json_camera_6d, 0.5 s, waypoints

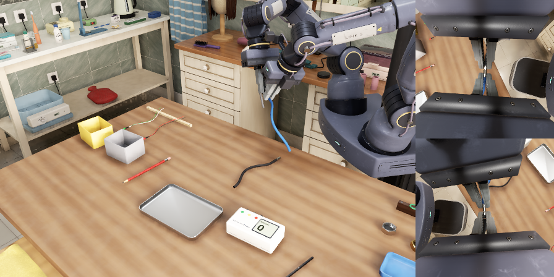R 172 -153 1187, 11 99 7, -94 13 -31, 6. L 185 -130 1160, -29 57 77, 93 -2 37, 7. Camera 668, -3 -86 -51
{"right": {"position": [0.172, -0.153, 1.187], "rotation": [0.320, 0.035, -0.947, -0.941, 0.126, -0.313], "gripper": 0.006}, "left": {"position": [0.185, -0.130, 1.160], "rotation": [-0.230, -0.820, 0.525, 0.928, -0.022, 0.372], "gripper": 0.007}}

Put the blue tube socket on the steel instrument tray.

{"right": {"position": [0.160, -0.172, 1.215], "rotation": [0.318, 0.043, -0.947, -0.942, 0.126, -0.311], "gripper": 0.000}, "left": {"position": [0.186, -0.129, 1.158], "rotation": [-0.237, -0.813, 0.532, 0.926, -0.023, 0.377], "gripper": 0.000}}
